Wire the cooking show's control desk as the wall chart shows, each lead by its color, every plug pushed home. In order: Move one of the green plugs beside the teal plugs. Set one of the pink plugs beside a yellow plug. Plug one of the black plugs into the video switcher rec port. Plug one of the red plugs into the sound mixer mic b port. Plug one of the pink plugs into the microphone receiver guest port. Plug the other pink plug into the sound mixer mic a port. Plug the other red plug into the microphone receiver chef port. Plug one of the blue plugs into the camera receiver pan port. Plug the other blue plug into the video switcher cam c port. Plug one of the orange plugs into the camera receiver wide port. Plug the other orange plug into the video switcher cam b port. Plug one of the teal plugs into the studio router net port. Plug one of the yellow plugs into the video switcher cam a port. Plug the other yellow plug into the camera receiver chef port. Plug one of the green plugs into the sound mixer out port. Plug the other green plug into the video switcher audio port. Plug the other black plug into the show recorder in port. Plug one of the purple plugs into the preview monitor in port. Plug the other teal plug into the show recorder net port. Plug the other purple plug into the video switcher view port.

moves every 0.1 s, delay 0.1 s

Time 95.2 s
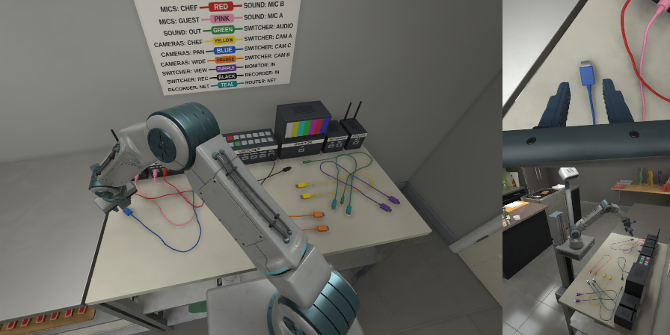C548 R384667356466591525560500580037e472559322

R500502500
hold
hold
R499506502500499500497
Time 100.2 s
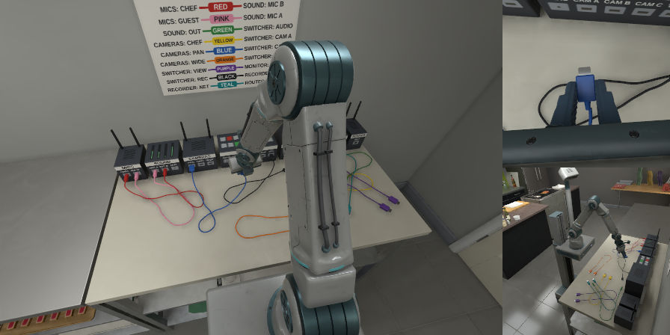C548 R492663394486591540594500534020e521537326

R525519538500509499500
R507520538500507500500
R497516531501505500500e497522523
R496511520e497515515
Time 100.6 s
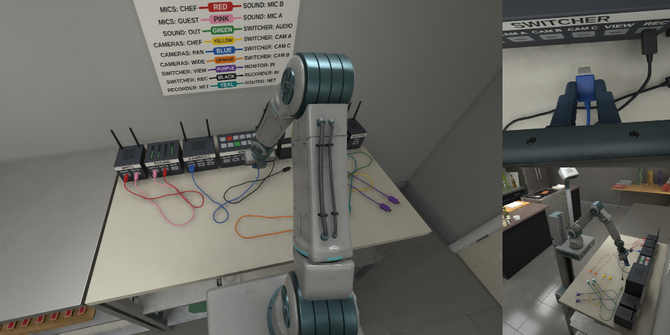C548 R504670410491591541598500521020e526545337

R497505509e496508507
R498501503500500500500e497502502
Re499500500
hold
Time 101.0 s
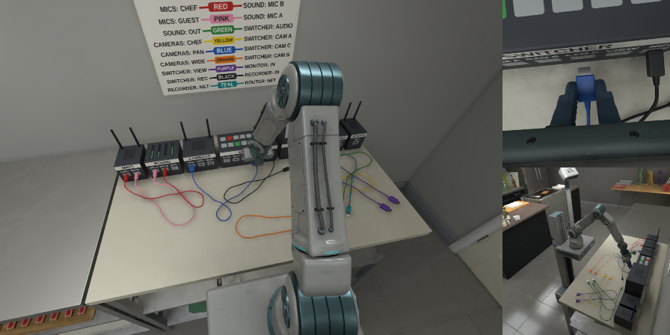C548 R502673415492591541598500519020e525550341

R500500500
R500500503
R499501506500501500500
R499501506
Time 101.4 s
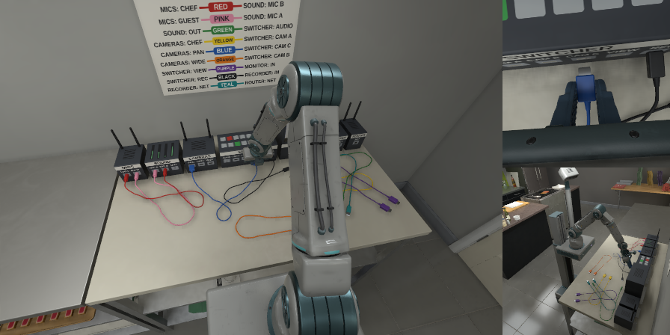C548 R502673416492591541598500519020e526550341

R499500505
R499500505
R499500505
R499500507
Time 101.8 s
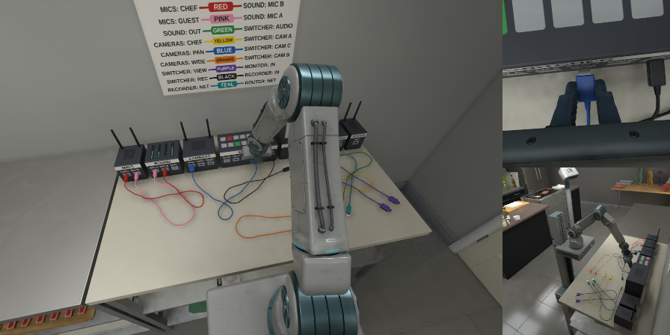C548 R502673418493591541598500518020e526551343

R498500509501500500500
R498500512
R498500514
hold
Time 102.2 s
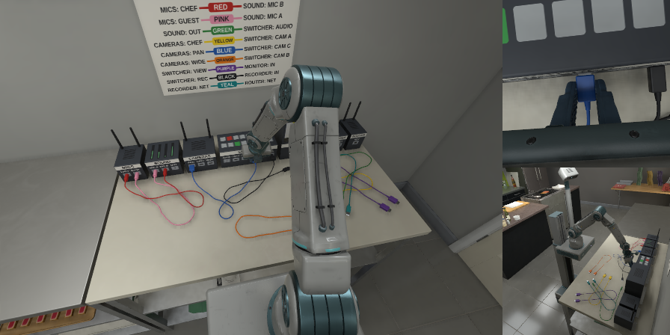C548 R501673421493591541598499518020e527553344

hold
R499500505
R500500500
R500500499
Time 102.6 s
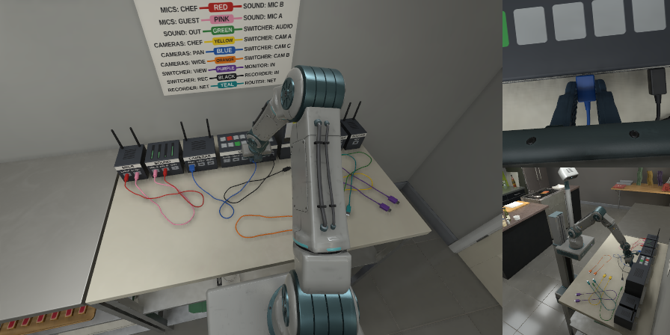C548 R501673421493591541598500518020e527553345

hold
hold
R501500500500500500514
R501500500500500500510
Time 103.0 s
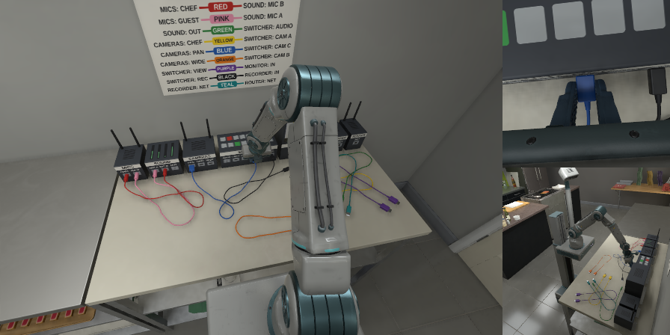C548 R501673420493591542598500518020e526552343

hold
hold
R500495497
R501486493
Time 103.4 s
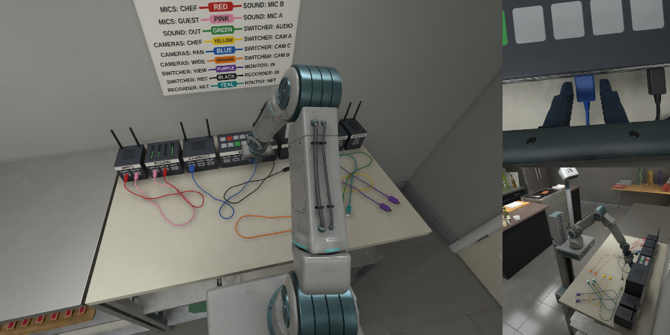C548 R502673420493591542598500518030e526552343

R506479488500504500503
R513477481500510500500
R518478475500516500503
R523479471500521500500
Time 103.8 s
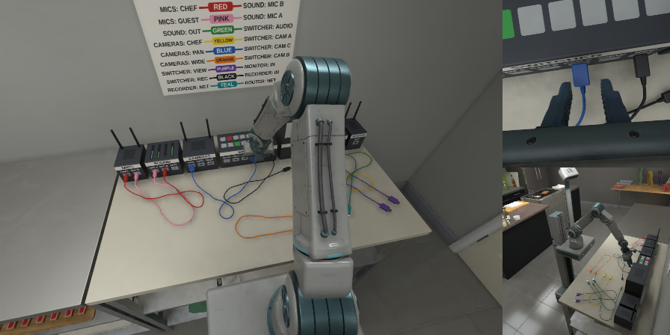C548 R504666415496590542599500511033e526545336

R528484467500525500500
R532490463500528500500e480483472
R534494460500529500500e481487475
R536497459499529500500
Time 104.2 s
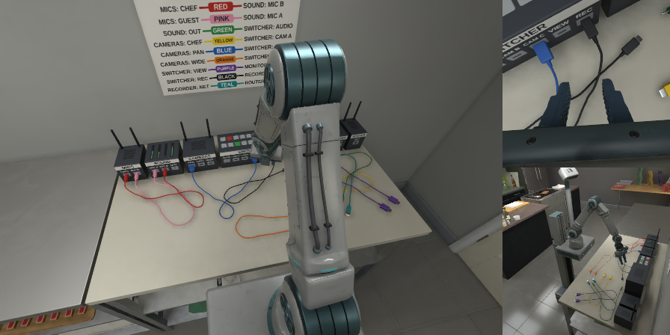C548 R516659401510590542597500476036e517536324

R536500458499529499503
R537503458500530499500
R537503458500530499500
R537503458499530500500
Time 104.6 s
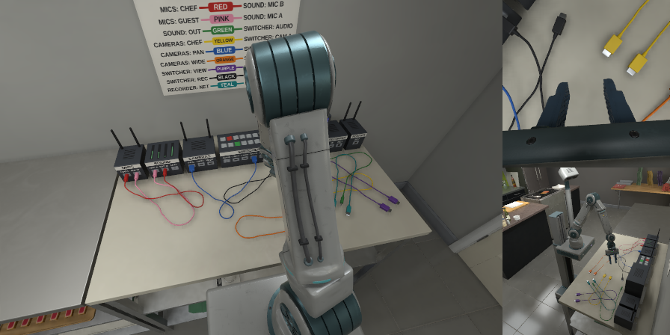C548 R532658383527591533577501437039e510532315

R536504458499529500500
R536506459500529499500
R532509465500528499500
R527513472500526500500
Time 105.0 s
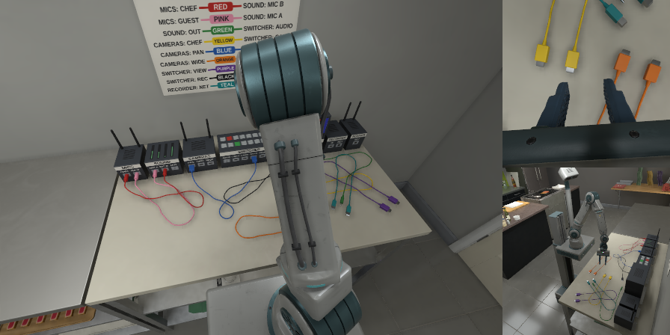C548 R548660365538591518543500410039e508532313

R520515482499522500500
R512516492499516500500
R505513499500509500500
hold
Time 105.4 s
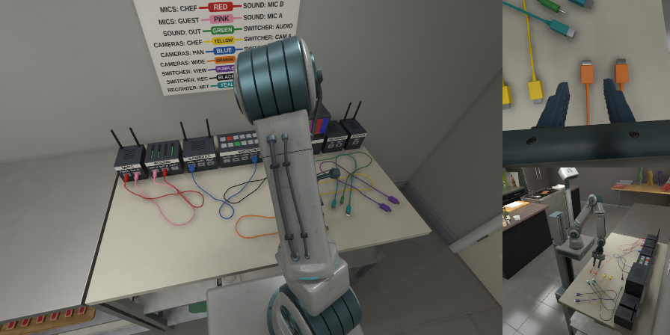C548 R557666357542591505511500401039e508536320

R500501500500501500500
hold
hold
R503507501500500500495
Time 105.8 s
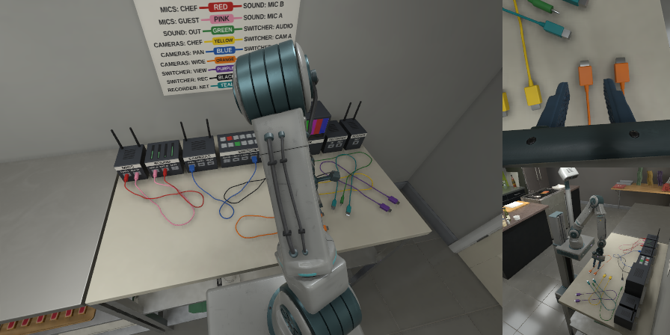C548 R557668357542591503507500400039e508537323

R505515501
R507523501
R508527501
R507525500
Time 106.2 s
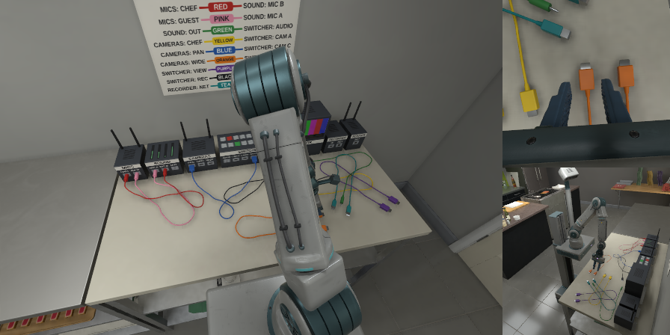C548 R559674357542591503507500400034e506542329

R504520500
R501512500
R500505500
R500501500
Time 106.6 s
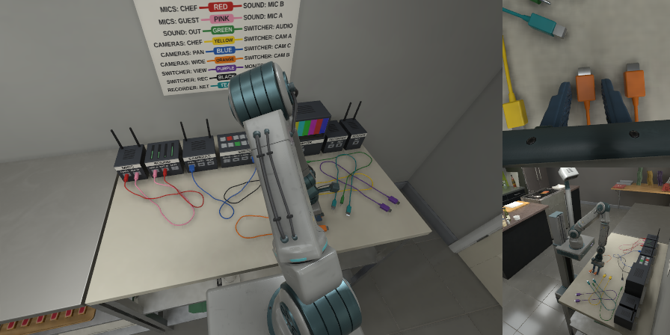C548 R561683357542591503507500400034e504550337

hold
R500500500500500500466
hold
hold
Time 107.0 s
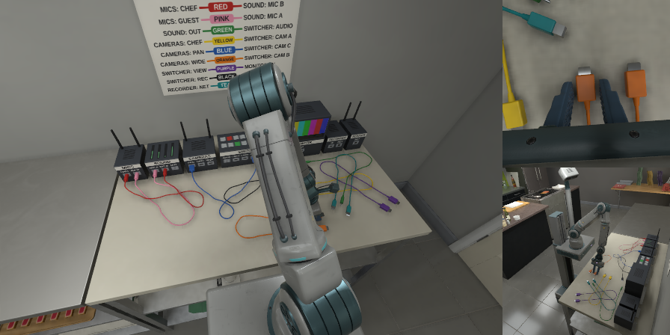C548 R561683358542591503507500400020e504551337

hold
R500499500
R500494500
R501487500
R501480500
